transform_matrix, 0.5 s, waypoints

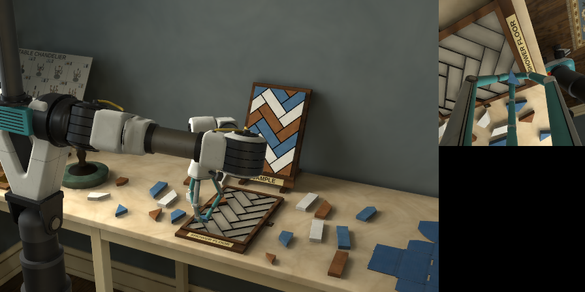R 353 -337 51, 0 0 -100, -61 79 0, 15, tips 0 -14 198, 13 7 199, -11 6 199. Base. Camera -964 -1071 916, 82 42 -38, 46 -89 0
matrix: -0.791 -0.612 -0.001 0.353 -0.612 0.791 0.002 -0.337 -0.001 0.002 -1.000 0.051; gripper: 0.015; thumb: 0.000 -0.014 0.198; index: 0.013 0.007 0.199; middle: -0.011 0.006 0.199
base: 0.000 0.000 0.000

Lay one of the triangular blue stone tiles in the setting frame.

matrix: -0.851 -0.526 -0.011 0.341 -0.526 0.851 -0.001 -0.350 0.010 0.004 -1.000 0.046; gripper: 0.000; thumb: 0.000 -0.003 0.195; index: -0.003 -0.003 0.193; middle: 0.005 -0.003 0.193
